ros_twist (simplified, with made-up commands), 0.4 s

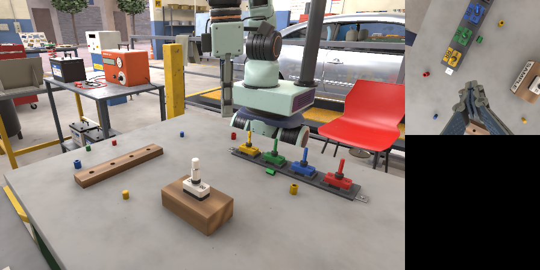R 470 171 1026, -4 3 -100, 73 69 -1, 0. Base. Camera 917 512 1201, -67 -63 -39, -68 73 -1

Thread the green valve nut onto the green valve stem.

twist: {linear: {x: -0.017, y: 0.046, z: -0.013}, angular: {x: -0.02, y: -0.02, z: -0.30}}
gripper: {position: 0.034}
cmd_vel: {linear: {x: 0.000, y: 0.000}, angular: {z: 0.000}}
